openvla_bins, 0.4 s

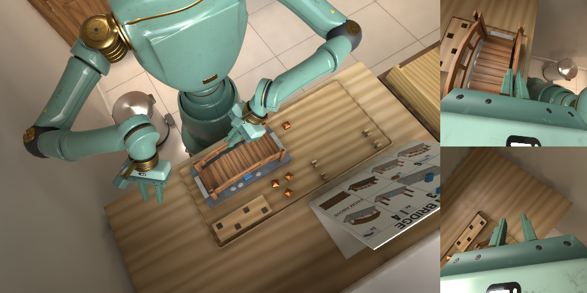R -182 137 738, 0 79 61, -98 -12 17, 30. L 31 -15 843, -47 57 67, -50 -80 33, 6. Base. Camera 923, -11 -32 -94

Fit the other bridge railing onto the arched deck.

128 128 128 128 128 128 69 129 128 128 128 128 128 51 128 128 128
